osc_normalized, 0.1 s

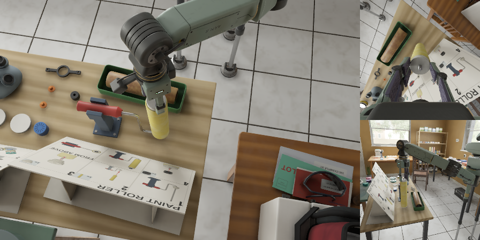R 797 -98 1052, 1 0 -100, 84 54 0, 45. Base. Camera 1103 5 1790, -33 -5 -94, -16 99 1

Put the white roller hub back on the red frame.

[0.000, 0.000, 0.000, 0.008, 0.001, 0.002, 0.06, 0.000, 0.000, 0.000]
